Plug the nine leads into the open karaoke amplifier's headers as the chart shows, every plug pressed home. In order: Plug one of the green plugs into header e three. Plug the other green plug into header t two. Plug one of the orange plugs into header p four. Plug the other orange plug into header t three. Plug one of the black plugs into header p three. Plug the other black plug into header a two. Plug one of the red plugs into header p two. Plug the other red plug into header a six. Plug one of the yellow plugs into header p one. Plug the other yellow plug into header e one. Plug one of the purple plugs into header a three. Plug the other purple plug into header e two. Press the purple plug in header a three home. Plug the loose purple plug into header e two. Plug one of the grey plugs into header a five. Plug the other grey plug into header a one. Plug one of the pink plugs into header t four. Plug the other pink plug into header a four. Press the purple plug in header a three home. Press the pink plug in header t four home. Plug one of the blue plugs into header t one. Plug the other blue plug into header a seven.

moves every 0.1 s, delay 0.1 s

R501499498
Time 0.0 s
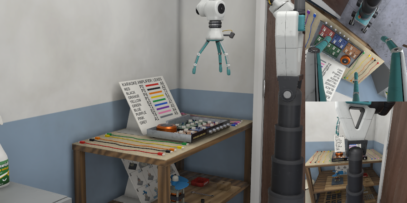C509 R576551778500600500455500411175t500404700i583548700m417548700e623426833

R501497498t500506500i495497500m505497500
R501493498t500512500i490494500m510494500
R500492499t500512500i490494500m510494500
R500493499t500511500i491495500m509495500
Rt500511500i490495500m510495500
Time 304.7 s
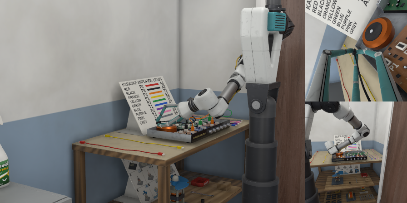C509 R511613784428550548540586470003t500484698i503502698m496502699e623541805

R499477514472510487500
R500479517469513486500
R503482519468515486500
R506485521469518486500
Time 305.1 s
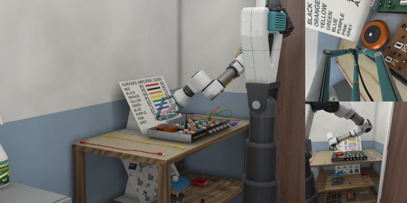C509 R512608788439570538545570444003t500485698i503502698m496502699e626530810

R509488524470521486500
R511490525471523487500
R513492527473525487500
R515494528474527487500
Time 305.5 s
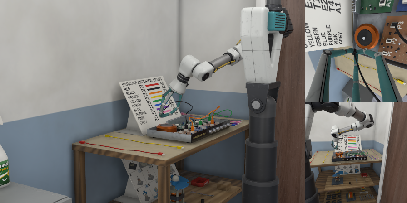C509 R515605795457588522538539416003t500485698i503502698m496502699e628520813

R518496530476529487500
R520498531478530487500
R524500534481532487500
R528501536483533488500e506490502
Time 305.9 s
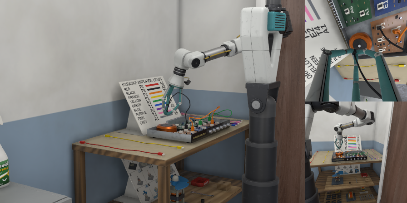C509 R522605804474596506512510401003t500485698i503502698m496502699e629514814

R533504538486534490500
R536505540488535492500
R542508542491535492500
R545511541493533493500
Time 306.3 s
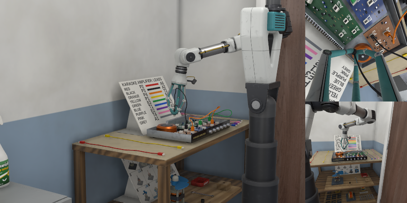C509 R533606816485599496474493404003t500485698i503502698m496502699e633512815

R541518534495525495500
R534524524497517497500
R521525513
R511523506
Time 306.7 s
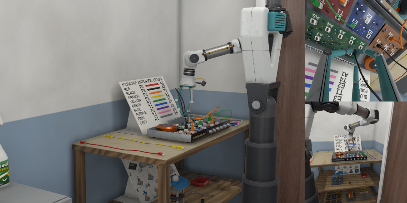C509 R546612827490599493446488417003t500485698i503502698m496502699e640512814

R503515501
hold
hold
hold
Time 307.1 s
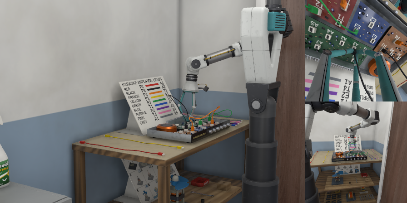C509 R549618829490599493443488419003t500485698i503502698m496502699e640514814

hold
hold
hold
hold
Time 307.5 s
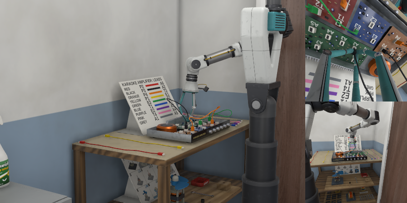C509 R549618829490599493443488419003t500485698i503502698m496502699e641514814

hold
hold
hold
R501499499500495502500t500524490i469482482m532482481
R502501499500491503500t500526489i467481480m534481479
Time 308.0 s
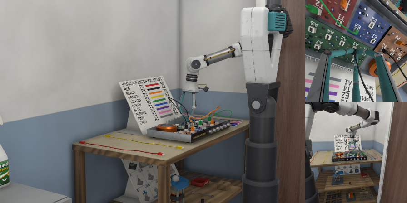C509 R549618829490599493443488419003t500485698i503502698m496502699e641514814

R502502499500491503500i466480480m535480479e503498500
R501504499t500526490
R501504499
R500505498
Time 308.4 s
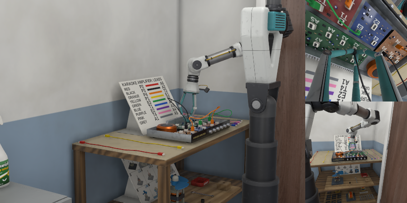C509 R549619829488599492450487414002t500485697i503502698m496502699e642514814

R501506498
R501508498
R501509498
R501510498
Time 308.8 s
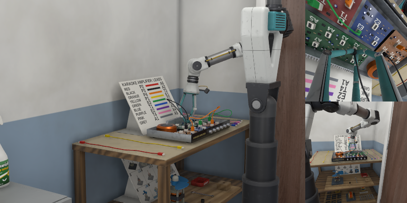C509 R549620829488599492451487414002t500485697i503502698m496502699e641514814

R501510498
R502510498
hold
hold
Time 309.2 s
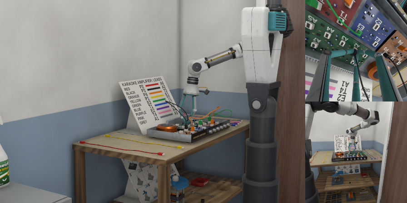C509 R549622829488599492451487414002t500486697i503503698m496502699e640515814

hold
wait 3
R501503498t500522492i470481482m531482482
R501501498t500514496i480488490m521488490
R501500498t500505499i493496497m507496497
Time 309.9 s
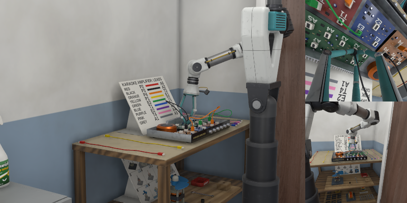C509 R549622829488599492451487414002t500486697i503503698m496502699e641515814

R501500498t500499500i501500500m499500500
Ri501500500m499500500
Rt500499500i501500500m499500500
Rt500498500i501500500
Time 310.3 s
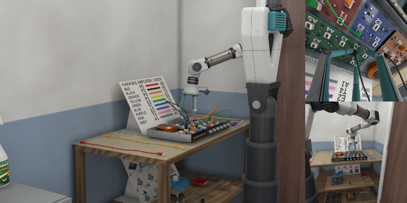C509 R549622829488599492451487414007t500484697i505504699m494504699e641515814

Rt500495500i505502499m495502499
Rt500492501i510505500m490506500
Ri510505500m490506500
Rt500498502i507503501m494503501
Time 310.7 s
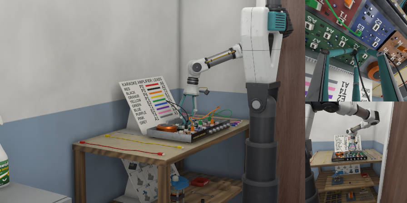C509 R549622829488599492451487414019t500478698i510507698m489506699e641515814

Rt500502501
Rt500504501
Rt500504500
Rt500503500
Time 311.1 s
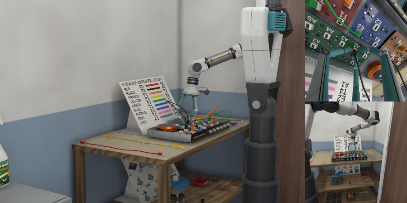C509 R549622829488599492451487414028t500478699i517510699m483510700e641515814

R500497499t500498500i503502500m497502500
R500493499t500491500i508505500m492505500
R500487499t500491500i508505500
R501481499
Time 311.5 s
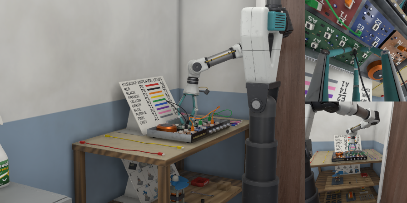C509 R549621829488599492451487414039t500474700i522513699m478513700e641515814

R502477499i502501500
R503473500
R505470502
R506467503
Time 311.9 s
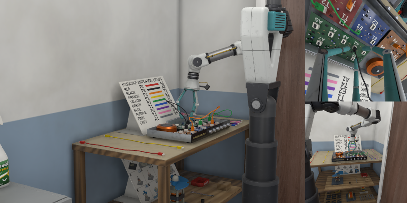C509 R550614830488599492451487414046t500471700i525515699m475514700e643513814

R506464504
R504460503
R503457500
R501453499e505484501
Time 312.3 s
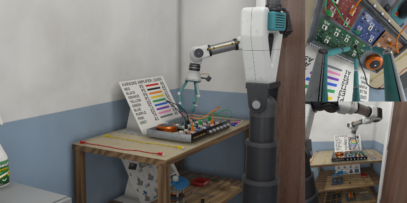C509 R551603831488599492451487414046t500471700i525515699m475514700e647509814

R501452498
R500463498
hold
R500492498
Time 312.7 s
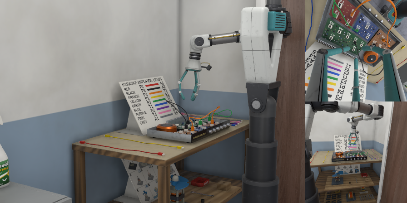C509 R552589831488599492451487414046t500471699i525515699m475514700e649504814

hold
hold
hold
R502484488499504499500t500506500i496497500m505497500
R504470475499509498500t500510500i491495500
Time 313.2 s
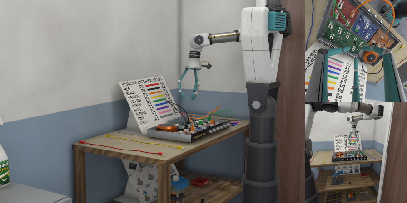C509 R552588831488599492451487414046t500471699i525515699m475514700e649504814

R507466456498516496500t500505500i496498500m505497500
R509472441498522495500t500504500i496498500m505497500
R507484431498526494500t500503499i497498499m505497499
R502491427498527494500t500506498i493496498m507496497
